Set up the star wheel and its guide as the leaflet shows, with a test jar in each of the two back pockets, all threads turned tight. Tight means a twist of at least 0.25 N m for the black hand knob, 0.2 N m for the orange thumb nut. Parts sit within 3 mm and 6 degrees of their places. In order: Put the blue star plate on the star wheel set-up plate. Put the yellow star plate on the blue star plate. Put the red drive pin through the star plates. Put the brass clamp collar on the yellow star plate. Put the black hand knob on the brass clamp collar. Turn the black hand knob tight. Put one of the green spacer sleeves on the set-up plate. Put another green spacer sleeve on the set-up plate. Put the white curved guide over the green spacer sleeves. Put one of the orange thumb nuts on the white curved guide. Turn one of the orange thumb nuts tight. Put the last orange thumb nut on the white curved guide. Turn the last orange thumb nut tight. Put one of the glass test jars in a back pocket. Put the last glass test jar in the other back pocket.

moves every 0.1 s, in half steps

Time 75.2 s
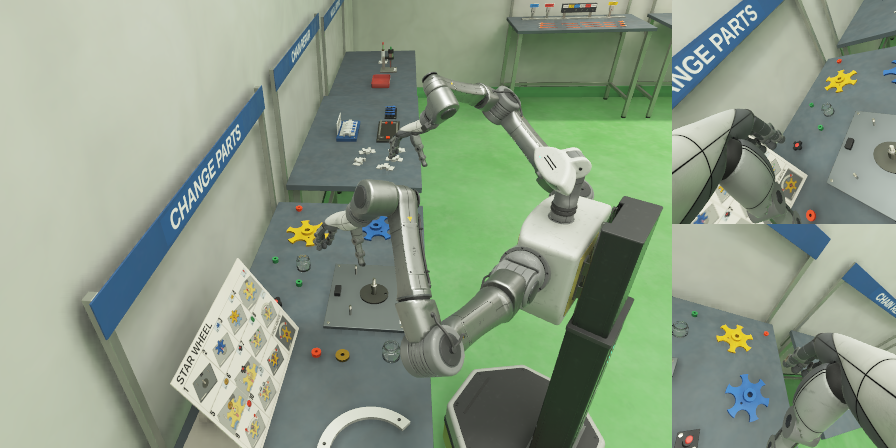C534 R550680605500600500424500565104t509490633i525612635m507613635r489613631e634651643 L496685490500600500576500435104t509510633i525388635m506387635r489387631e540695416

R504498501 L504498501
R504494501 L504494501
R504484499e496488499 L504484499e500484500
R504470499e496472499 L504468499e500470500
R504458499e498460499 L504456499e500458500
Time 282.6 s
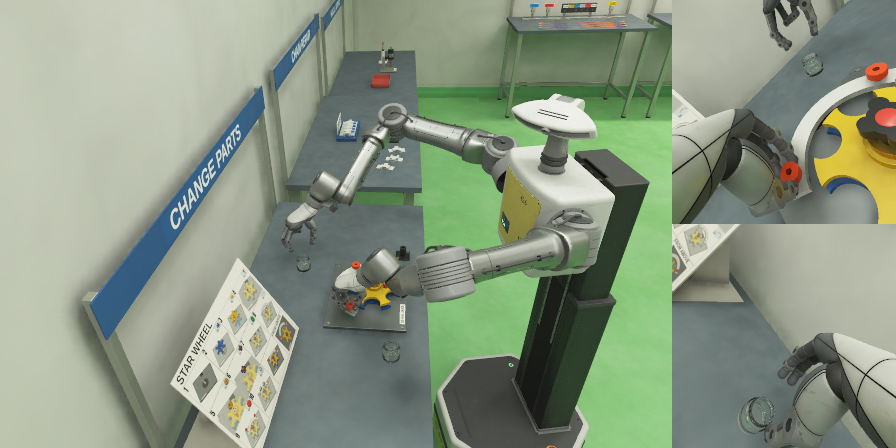C534 R458741576500600500406500467059t512513634i525589635m507588636r489543571e544662644 L497754513500600500591500458014t516466633i530433636m506439634r489453560e548656431

Lt500501500i499500500m501500500
Li500499500
Lt500501500m501500500
Li500499500m501499500
Lt500501500
Lt499505500i499495499m501494499r500501501
Lt498509501i498491499m501486500r500502505
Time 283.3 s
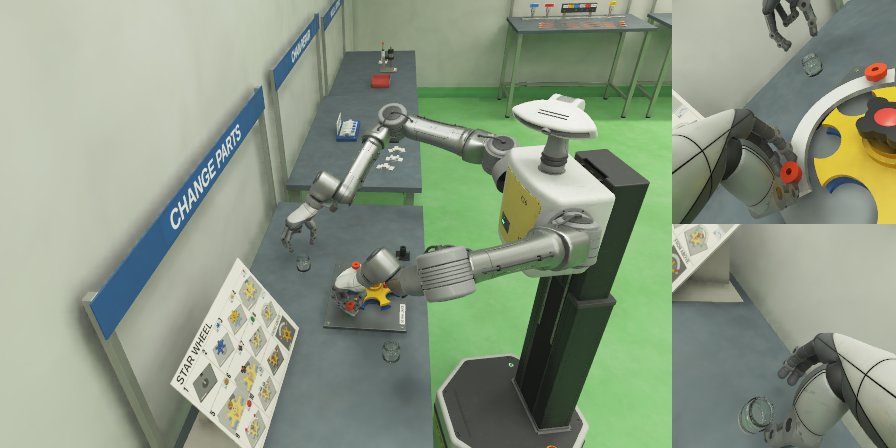C534 R458741576500600500406500467059t512513634i525589635m507588636r489543571e544662644 L497753513500600500591500458021t515470633i530429636m506436634r489454561e548655431

Lt498509501i497490499m501481500r500501506
Lt499505501i497495500m500484500r500501506
Lm500496501r500501506
Li499501500m500502501
Lm500505501r500501503
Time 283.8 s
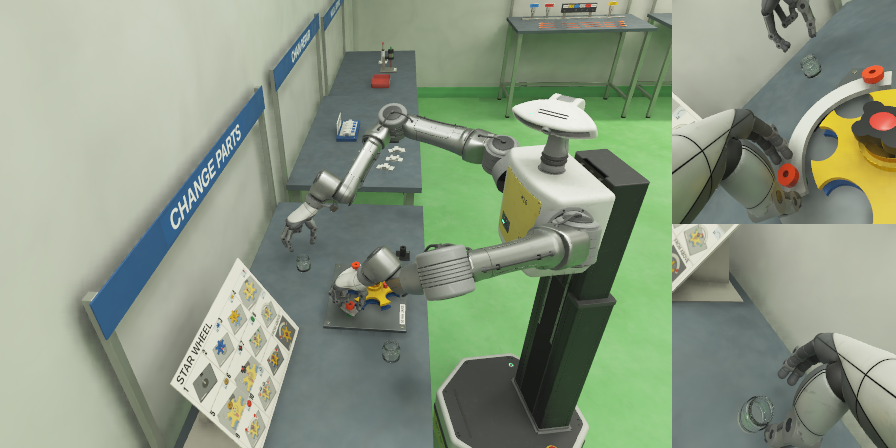C534 R458741577500600500406500467059t512513634i525589635m507588636r489543571e544662644 L498753514500600500591500457042t514478634i526421635m507419635r489456570e548656432

hold
hold
Lt500498500i499502500m500502500r500500501
Lt501495500i499505500m500505500
Lm500505500
Lt501496500i500504500m500505500
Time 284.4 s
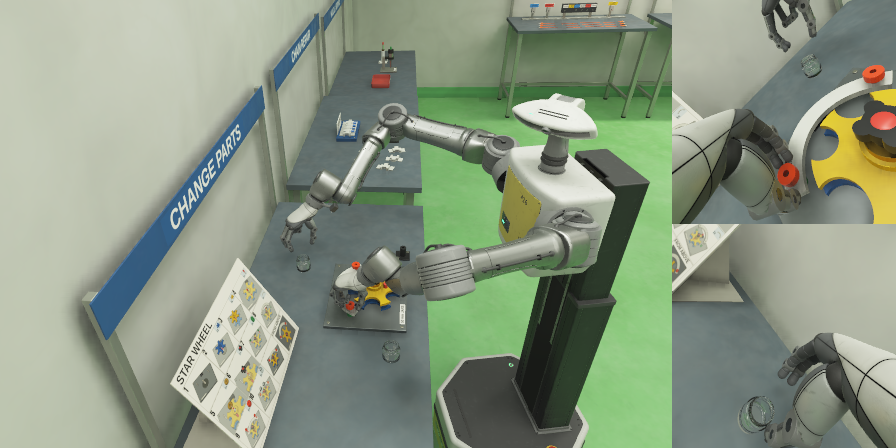C534 R458741576500600500406500467059t512513634i525589635m507588636r489543571e544662644 L498753514500600500591500458033t515474634i525425635m507425635r489457572e548656432

Lt501496500i500504500m500505500
Lt501496500i500504500m500505500
Lt501496500i500504500m500505500
Lt501496500i500504500m500505500
Lt501496500i500505500m500500499
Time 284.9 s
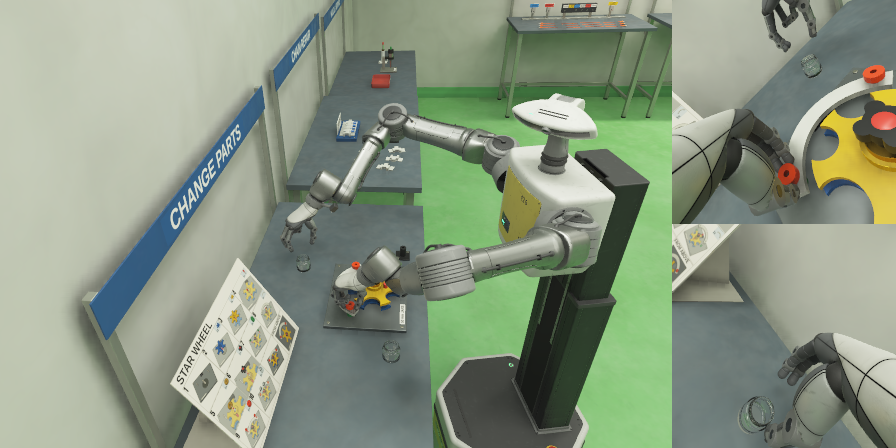C534 R458741576500600500406500467059t512513634i525589635m507588636r489543571e544662644 L498753514500600500591500458022t515469634i525430636m507431636r489457572e548656432

Lt501492498i500504499m500505498r500500499
Lt502477492i499510496m499512494r500500497
Lt504465485i497516493m499518492
L502498499500504500500t503473489i498513495m499514494r500500497
L502498499500516500500t503471488i497515495m499516493r500500497
L502498499500530500500t503467486i497517494m499517492r500500497e502486501
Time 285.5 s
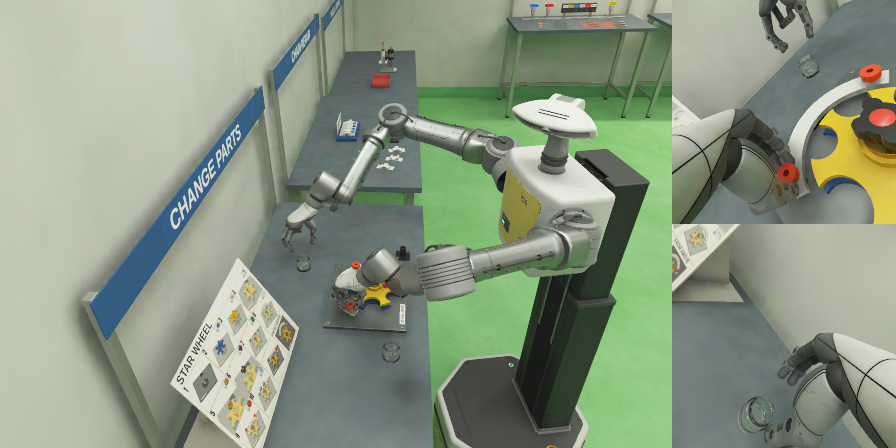C534 R458741576500600500406500467059t512513634i525589635m507588636r489543571e544662644 L498754514500600500588500453018t516466633i526432635m506433635r489456568e548655431

L502498499500544500500t504464484i497519494m499519492r500500497
L502498499500556500500t504462482i497520492m500519491r500500497
L502498499500562500500t504462482r500499497
L502498499500560500500t504462482i498521492r500499497
L504498501500550500500t504462482i498521492
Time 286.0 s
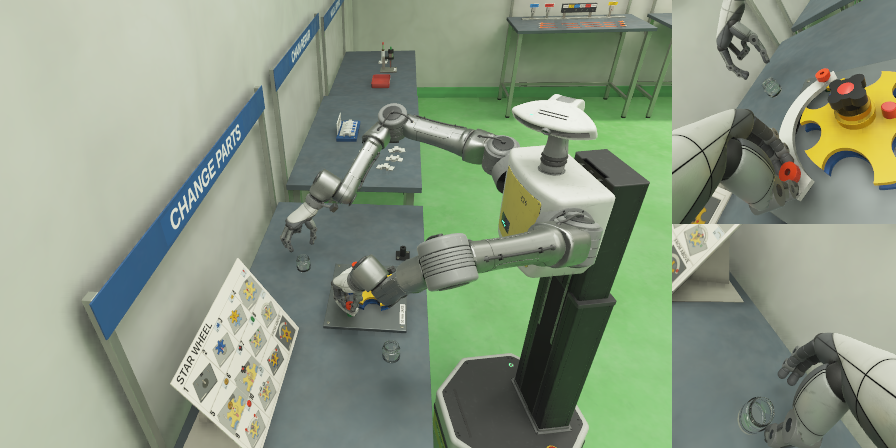C534 R458741576500600500406500467059t512513634i525589635m507588636r489543571e544662644 L497754513499600499558500418016t516466633i525431635m507436634r489456563e548649434

L507496504502538499500t504463483m498516493r500499498
L509496503501522498500t504463482m498514493
Lt504463482i497522491r499499499
Lt503463482i497523491m501512494r499498499
L507498502500502500500t503463483
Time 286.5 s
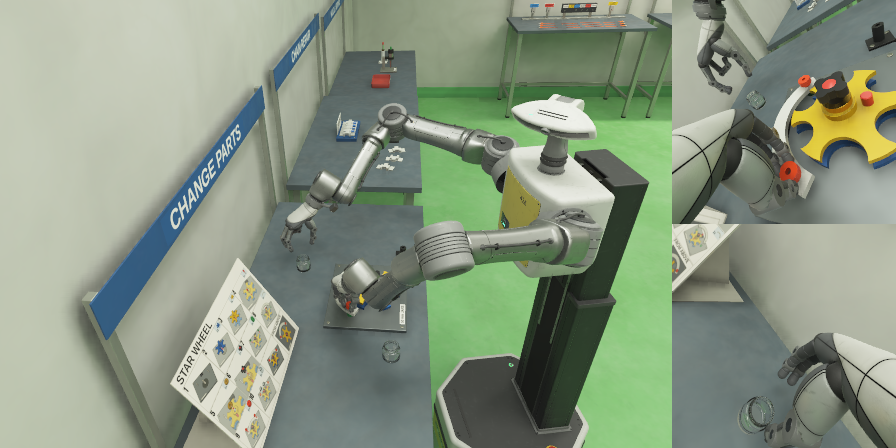C534 R458741576500600500406500467059t512513634i525589635m507588636r489543571e544662644 L497754513500600500543500410015t516465633i525430635m505438634r489454561e547646437

Lt502473490i498517495m501509496r500499500
L509496503t500492498i500505499m499503499r500501500
Lt500501500i501500500m499500500
L509498503i501500500r500501500
Lt500500499i501499499m500500499
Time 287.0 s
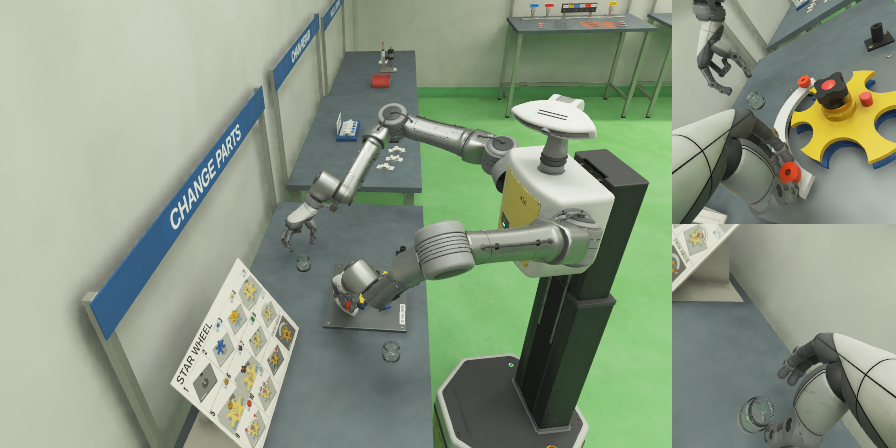C534 R458741576500600500406500467059t512513634i525589635m507588636r489543571e544662644 L497753514500600500542500409020t516468634i525428636m505436635r489454560e547646437

Lt500500499i500499500m500500499
Lt500502500i500497500m500497499
Lt499507500i500493500m501490499r501501504
Lt498511501i500491500m501485500r501501506
Lt499507500i500494500m502485500r500501507
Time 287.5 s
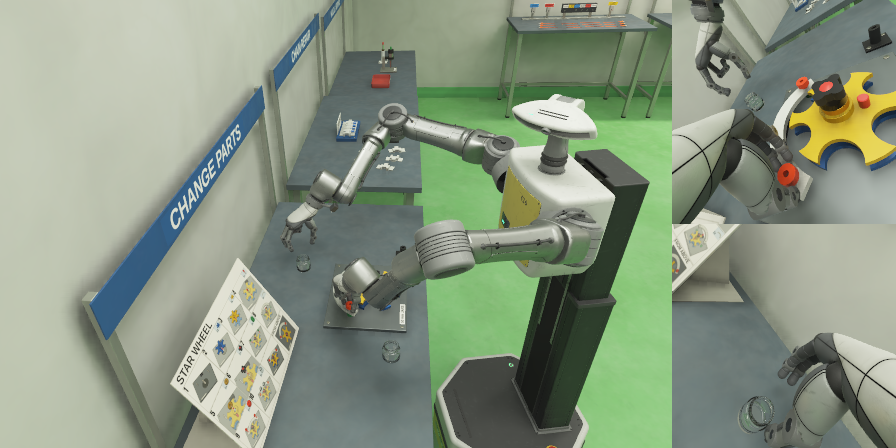C534 R458741576500600500406500467059t512513634i525589635m507588636r489543571e544662644 L498753514500600500542500409034t515474634i525422635m505426634r489455564e547646438

Lt499503500i500498500m502494501r500501506
Li500502500m501500501r500501505
Lm500503501
Lm500502500
Lr500500501
hold
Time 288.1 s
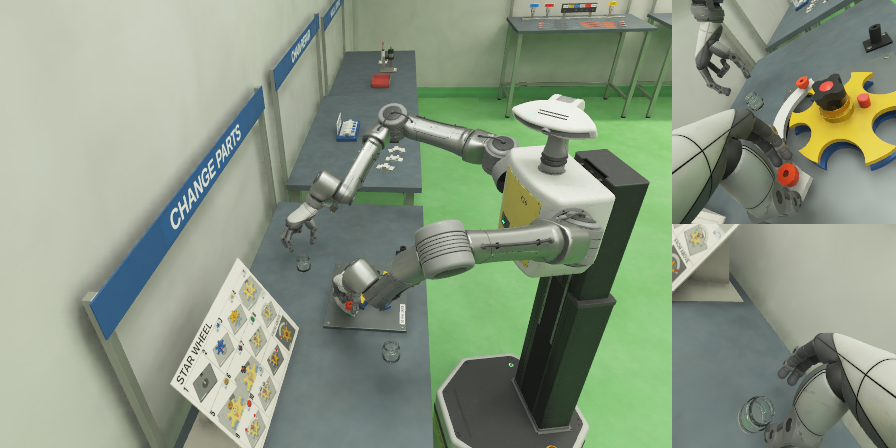C534 R458741576500600500406500467059t512513634i525589635m507588636r489543571e544662644 L498753514500600500542500409040t514477634i525421635m507421635r489456571e547646438

hold
R502522499 L503480497t499503500i500497500m500497500
R502544501 L507464489t499506500i500493500m500493500
R502556501 L521460473500498500500t498509500i500490500m500490500
R502550499 L537468451m500493500
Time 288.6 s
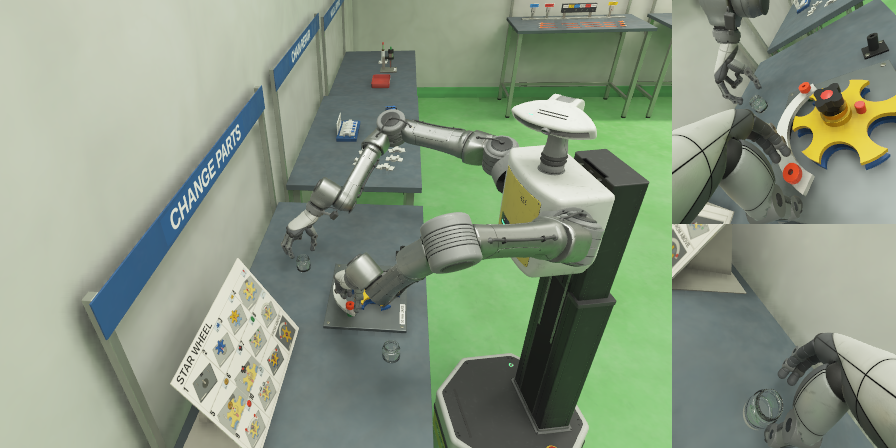C534 R458750577501600500406501467059t512513634i525589635m507588636r489543571e543668644 L500747510500600500543500410055t513484634i525413636m507413635r489456571e550640436

R503538497 L553474427500496500500
R503524497t500503500i500498500m500498500 L563478412500494500500
R503510497t501506500i500495500m500495500 L568482406500494500500
R504502499m500495500 L569486406499494498500
Rt501505500i500495500m500495500 L566490409499494498500
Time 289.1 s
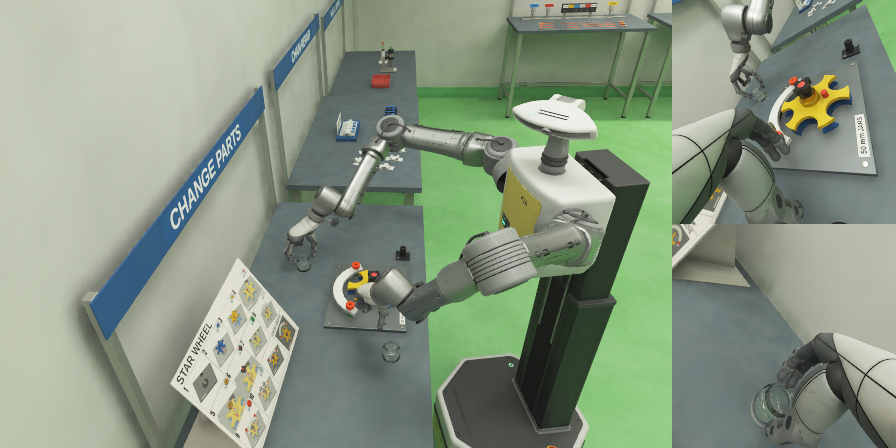C534 R458755576500600500406500467049t513518634i525584635m507584636r489543571e542672643 L516743488499600500547501412059t513487634i525411635m507412635r489456571e566635415

Rt501504500i500495500m500494500 L562492414
Ri500495500m500494500 L550494430499498498500
Rt501503500i500495500m500494500 L537494451499498498500
Rt501503500i500495500m500494500 L522498475
Rt501504500i500495500m500494500
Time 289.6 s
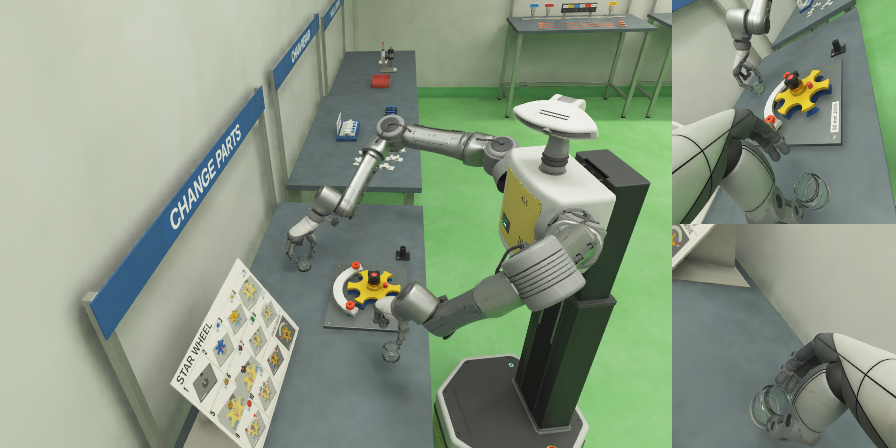C534 R458755576500600500406500467038t514522634i525577635m507576636r489543571e542672643 L526741474500600501549501413059t513487634i525411635m507412635r489456571e580633403

Rt500499500i500495500m500499500
Rt500501500i500499500m500498499
Rt501508499i500498499m500496498r500501499 L502498499
Rt501516497i499496498m500493497r500500497
Rt501514497i499496499m500494498
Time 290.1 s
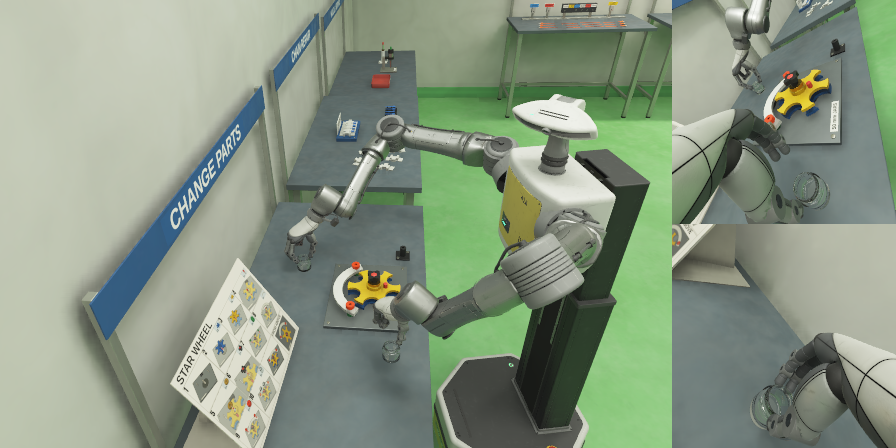C534 R458755576500600500406500467035t514524634i525575635m507574635r489543569e542672643 L525741474500600500549500413059t513487634i525411635m507412635r489456571e580632404

Rt501513497i499495499m500493498r500500497
Rt501512498m499492498r500500497
Rt501512498i499494499r500500497
Rt501513498r500500497
Rt501514497r500501497
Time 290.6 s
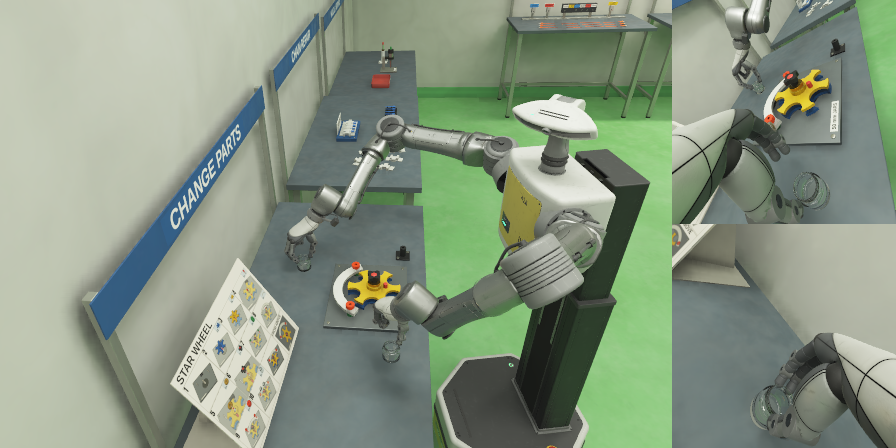C534 R458755576500600500406500467034t514524634i525574635m506574635r489543565e542672643 L525742474500600500549500413059t513487634i525411635m507412635r489456571e580632404

R502494499t501515497r500501497
R506478498t501515497i500494499m500492497r500501497e499482498
R515460493t501515497m500491497e503474503
R537450478501498502500t501516497i499493499r500501498e506468506
R562448462t501517496m500490497r500502499
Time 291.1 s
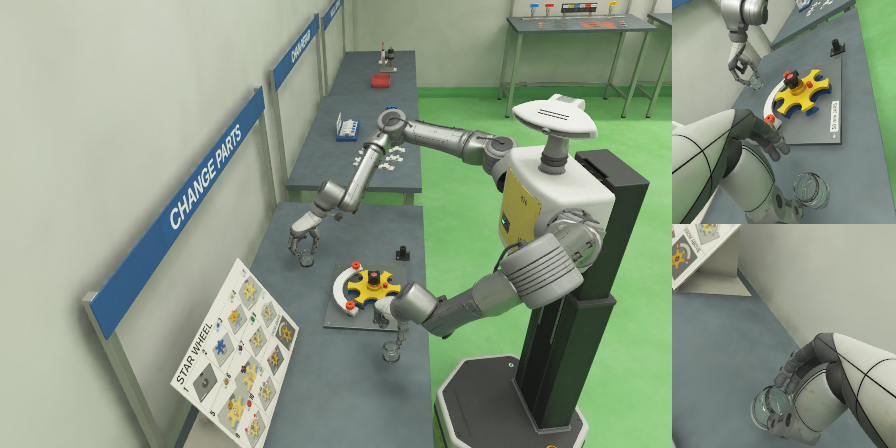C534 R463748573499600500406499466034t514524634i526574635m506574636r489545561e543668645 L525742474500600500549500413059t513487634i525411635m507412635r489456571e580632404

R583452450498496501500t501517496
R595458442498496501500t500517496i499493498
R600464438498496501500t500517496
R600468438499494498500t500517496
R598476439499494498500t500517496e493492490
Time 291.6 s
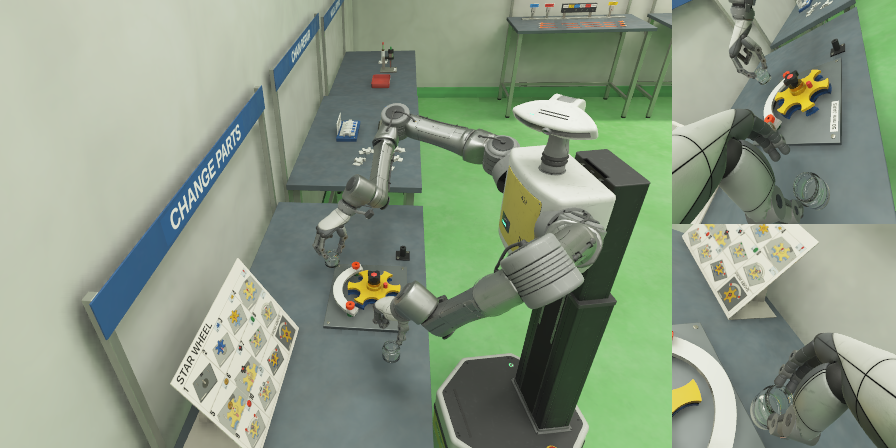C534 R487738558498600499407498463033t514524634i526574635m506574636r489546561e546664648 L525742474500600500549500413059t513487634i525411635m507412635r489456571e580632404

R593486442t500517496e488496483
R571504458500498500500t500517496e487510485
R546518473t500517496e488520489
R523514487t500517496e492514494
R510508497499498498500t500517496e496506495
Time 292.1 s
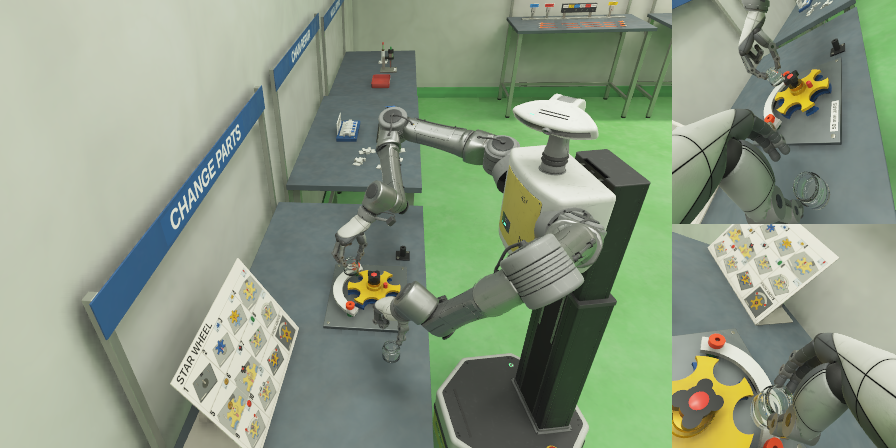C534 R500740550498600499408498462033t514524634i526574635m506574636r489546561e544666645 L525742474500600500549500413059t513487634i525411635m507412635r489456571e580633404

Rt500517496
Rt500517496
Rt500517496
Rt500517496
Rt500517496
R501496502t499517496
Rt499517496
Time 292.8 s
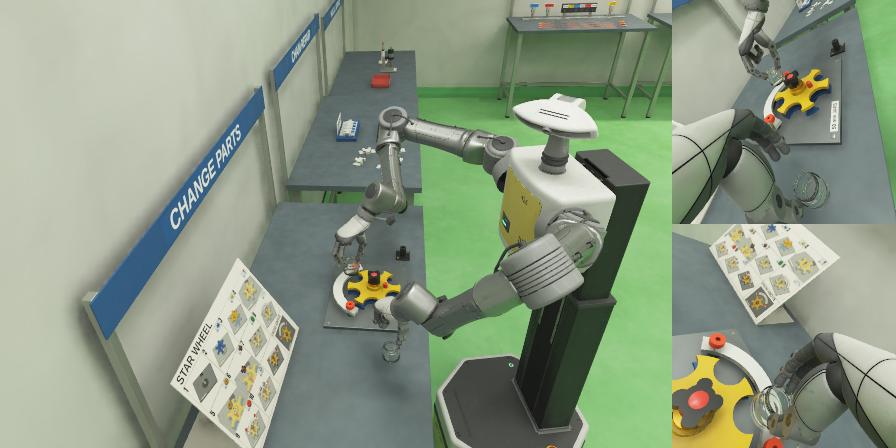C534 R500739550499600499408498461033t514524634i526574635m506574636r489546561e544666645 L525742474500600500549500413059t513487634i525411635m507412635r489456571e580633404

Rt499517496
Rt499517496
Rt499517496
R502506499t499517496
R502518499t499517496
R503524497t499517496
R507524496502500501500t499517496
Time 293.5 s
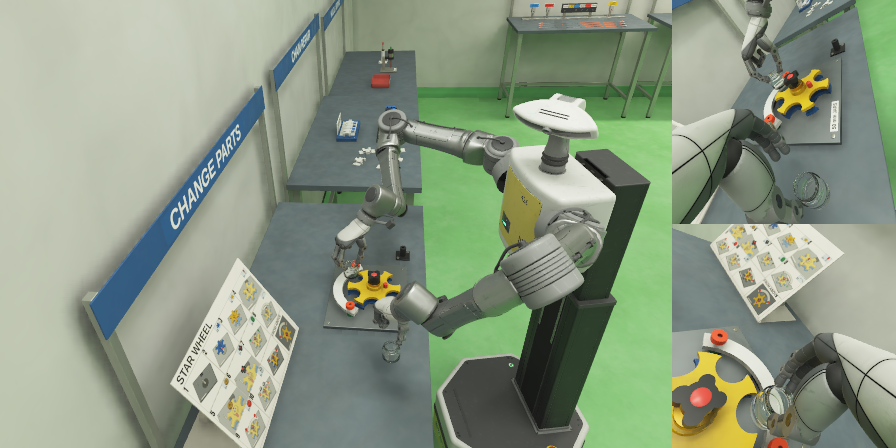C534 R500743550499600499408498461033t514524634i526574635m506574636r489546561e544668645 L525742474500600500549500413059t513487634i525411635m507412635r489456571e580633404

R510516493t499517496
R515506489t499517496
R516502491t499517496
R512504492t499517496
R507508496t499517496
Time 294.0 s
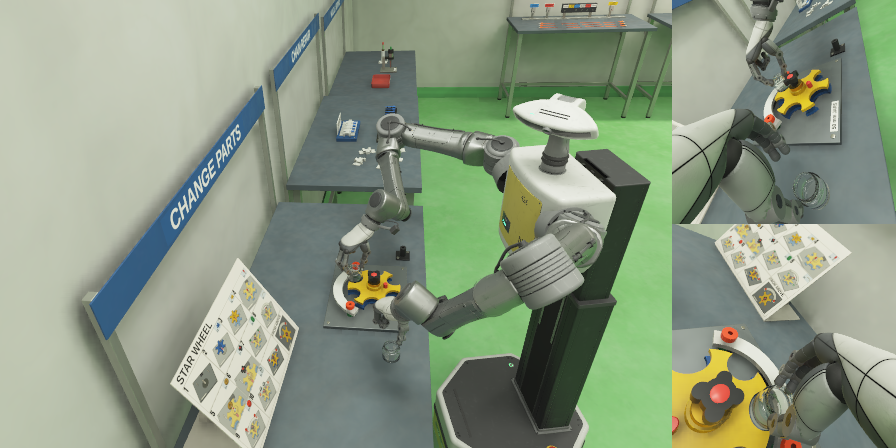C534 R502746547498600500408498461033t514524634i526574635m506574636r489546561e542671643 L525742474500600500549500413059t513487634i525411635m507412635r489456571e580632404

R503512497t498517496
R502512499t498517496
R502510499t498517496
R502510501t498517496m501490496
R502510501t498517496
